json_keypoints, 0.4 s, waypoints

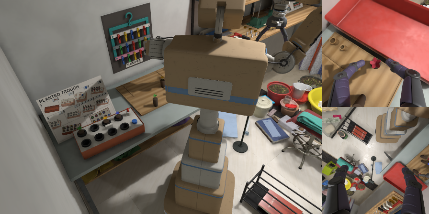R 292 -252 528, 0 0 -100, 0 100 0, 126, tips 0 -74 146, 0 74 147. L 563 269 135, 54 -2 -84, -4 -100 0, 50, tips 0 33 146, 0 -33 146. Base. Camera -975 -89 1127, 70 27 -66, 31 -95 -5
{"right": {"points": [292.1, -252.2, 648.3, 291.8, -325.2, 528.2, 291.9, -179.1, 528.3], "thumb": [0.0, -74.4, 146.1], "index": [0.0, 73.7, 146.7]}, "left": {"points": [497.4, 271.6, 235.5, 561.3, 234.6, 134.7, 563.9, 304.2, 134.9], "thumb": [0.0, 33.4, 145.8], "index": [0.0, -32.9, 146.4]}, "base": [0.0, 0.0, 0.000]}

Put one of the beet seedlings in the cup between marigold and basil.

{"right": {"points": [292.0, -252.3, 648.3, 291.7, -325.2, 528.2, 291.8, -179.1, 528.3]}, "left": {"points": [497.1, 273.0, 202.8, 561.0, 236.0, 102.0, 563.6, 305.7, 102.2], "thumb": [0.0, 33.6, 145.9], "index": [0.0, -33.1, 146.4]}}
